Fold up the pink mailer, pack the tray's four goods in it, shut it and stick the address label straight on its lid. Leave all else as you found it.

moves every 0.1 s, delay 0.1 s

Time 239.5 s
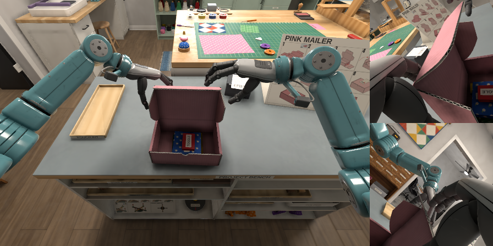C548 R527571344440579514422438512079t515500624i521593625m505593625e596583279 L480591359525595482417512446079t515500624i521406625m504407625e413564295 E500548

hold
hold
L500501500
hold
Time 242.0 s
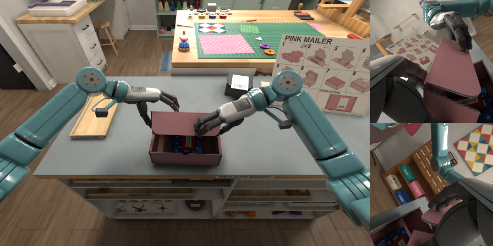C548 R522597327455589506416459465073t515504625i521589625m504595625e592588277 L484598343539591491411535470078t515499625i521406626m504407625e406578284 E500548

R499506491501510488500t500499500i500501500 L500501497504508511500t500493500i500506500m500503500
R499505491501511488500t500501500 L500501498504508512500t500501500i500501500m500499500
R499506492500511488500t500496500i500505500m499498501 L500501497503508512500
R500504496500507493500i500504500 L500501498502505508500i501500500
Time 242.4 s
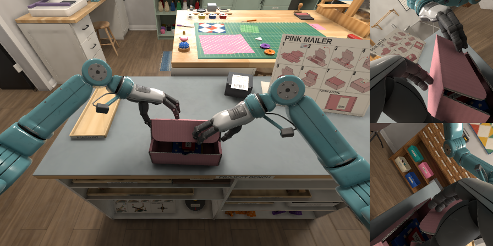C548 R522600323472595511406475477073t515505625i521589625m505595625e596588275 L484598341524597493404522482073t515496625i521407625m504409625e408574288 E500548

R500501499
Rm499497500
hold
R500501501500501499500m499497500 Li501502501
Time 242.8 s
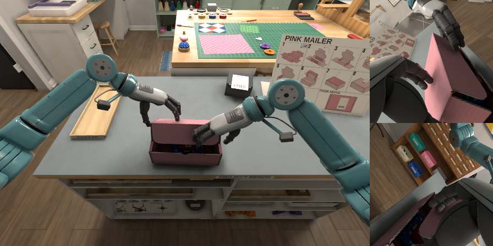C548 R522601322479597513403481483078t515501625i521593625m505595625e597587274 L483598341517598494402516486079t515500625i521405625m504407625e409572290 E500548

R500503499501503495500m499497500 L501501499501502504500i501503501
R499505497501506492500 L501501498502505507500e503490506
R499505496501508491500m499496500 L502501498503506509500i501503500
R499505496502508491500 L501501498503506509500
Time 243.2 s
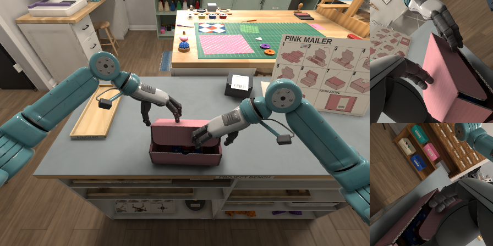C548 R522603321487598515401489488078t515501625i521593625m505595625e597587275 L483599341511599495401510491079t515500625i521406626m504407625e409570291 E500548

R498505497502508491500 L501502498503505508500i502503500
R498505497502508491500 L501502499502504507500
R498505497502508492500 L501502499502504507500
R498505497501507493500m498497500 L501503498501504506500i501503501
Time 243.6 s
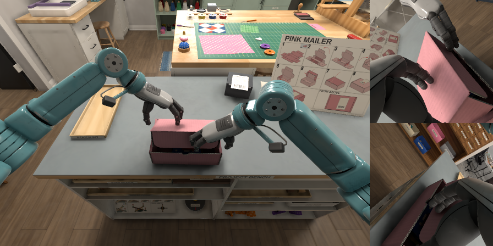C548 R522605319502598518400503499077t515501625i521593625m505593625e596587276 L484599340500600499400500497078t515500625i521406625m504407625e412567294 E500548

R498506497501505494500 L500504497501503504500i501504501
R498508497501504496500m499499500 L500506496
R499510496500502498500m499500500 L500508496i501502500
R500510496 L500508497
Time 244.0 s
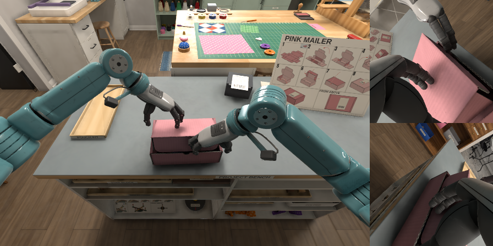C548 R521608318511598519401510506076t515501625i521593625m504591625e595587276 L484601339495600500400495501078t515500625i521408626m504407625e413567294 E500548

R500507498m499501500 L499506498
L499503499
Rm499501500 Li500501500
Rm499502500
R500499498
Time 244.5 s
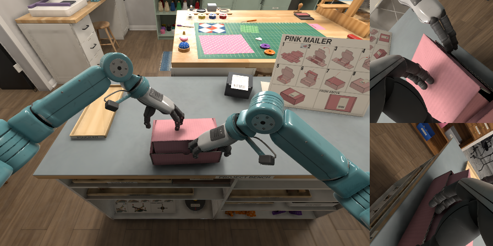C548 R521610317511598519401510506077t515501625i521593625m504591625e595588275 L484602339495600500400495501078t515500625i521407625m504407625e412568294 E500548

R501496489m500503500 L500506498
R506492480 L500511497
R520485480m501500500 L499514496
R535479486 L499514497
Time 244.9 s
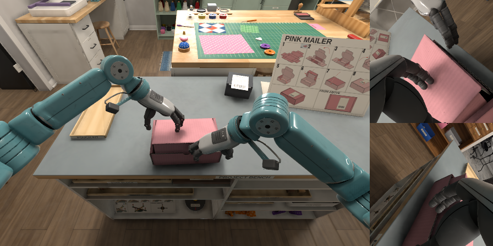C548 R522608312511598519401510506078t515501625i521593625m503594625e597588273 L484604338495600500400495501078t515500625i521407625m504407625e412569293 E500548

R543476490 L500514498
R546475492 L500513498i501501501
R546475493 L500510499
R542476493 L500507500
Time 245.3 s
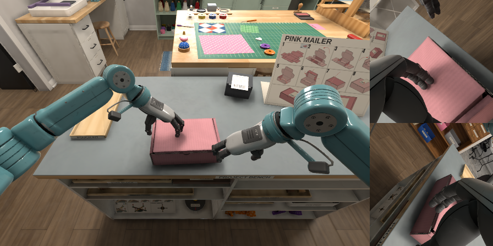C548 R539598307511598519401510506078t515501625i521593625m504593625e611581266 L483610337495600500400495501078t515500625i521407625m504407625e411571291 E500548

R527485496 Li499500500m500500501
R510495499 L499501501i499499499
L498489504
L495476511
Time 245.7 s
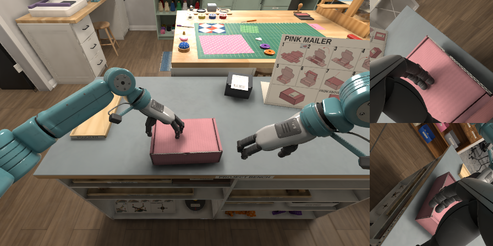C548 R551592305511598519401510506078t515501625i521593625m504593625e620574260 L484611337495600500400495501078t515500625i521408626m504407625e411572291 E500548

L491471525500500501500
L488476534500500502500
L491486525
hold
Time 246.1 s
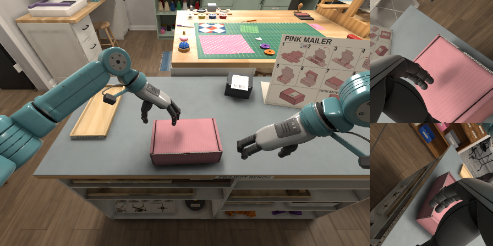C548 R551592305511598519401510506078t515501625i521593625m504593625e620574260 L480601346494600500400494501078t515500625i521407625m504406626e415565296 E500548

hold
hold
hold
R498500501500500501500
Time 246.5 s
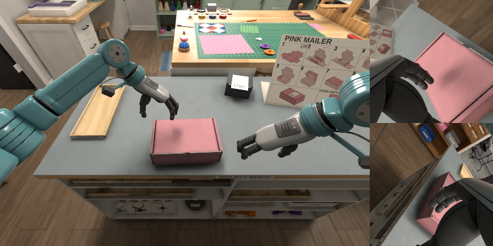C548 R551592305511598519401510506078t515501625i521593625m504593625e620574260 L479600348493600500400493501078t515500625i521407625m504406626e416564297 E500548

R493499502500500504500 L500500500
R487498505500499508500
R481496509501499512500e497504502
R476494513501499517500e498503502
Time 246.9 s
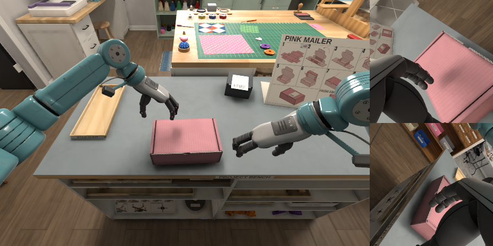C548 R547591307503598519400502505078t515501625i521593625m504593625e619575261 L479600348493600500400493501078t515500625i521407625m504406626e416564297 E500548

R472491516502499521500e496505502
R469488520502501524500e494507502
R469484525503503526500e493507502
R471481531503506529500e493508502
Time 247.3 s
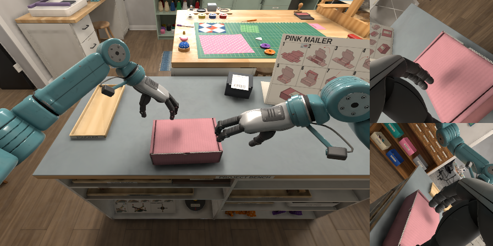C548 R533586315472594521405471505078t515501625i521593625m504593625e617577262 L479599348493600500400493501078t515500625i521407625m504406626e416564297 E500548

R476479537504510530500e492509502
R483478543504514530500e492510502
R491479549504517530500e491510502
R501483553504521528500e490510502
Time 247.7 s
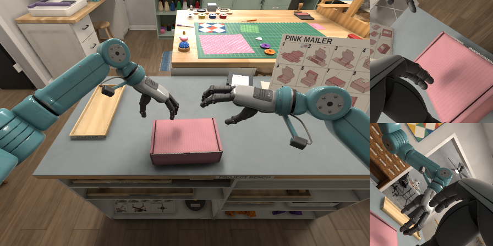C548 R523576332440573533427433516078t515501625i521593625m504593625e614581263 L479599348493600500400493501078t515500625i521407625m504406626e416564297 E500548

R511489556503524526500e490510501
R520496556502527523500e490509501
R528504554500528519500e490509501
R533510549499529516500
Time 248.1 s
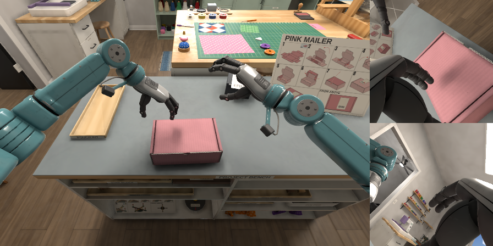C548 R528572356435548559465412533078t515501625i521593625m504593625e610585264 L479599348493600500400493501078t515500625i521407625m504406626e416564297 E500548

R537517543497529513500
R538521536497527510500e494505501
R538523529496525507500e493506501
R534524522496522505500
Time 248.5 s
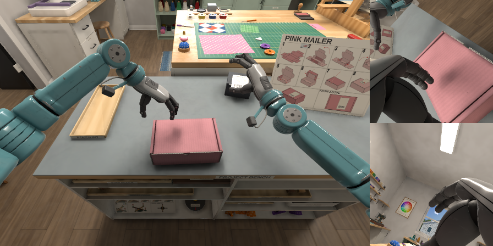C548 R545579374455540579497410544078t515501625i521593625m504593625e606588265 L479600348493600500400493501078t515500625i521407625m504406626e416564297 E500548

R528522515496518503500
R522518510496514502500
R515512506497510501500
R508506503499505500500
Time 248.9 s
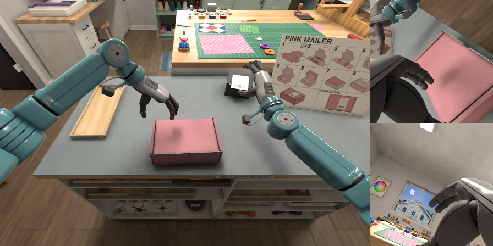C548 R557587381473544586512413548078t515501625i521593625m504593625e603590265 L479599348493600500400493501078t515500625i521407625m504406626e416564297 E500548

hold
hold
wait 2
R501516506500501500500i500498500m500498500
R503531512t500505500i500493500m500493500
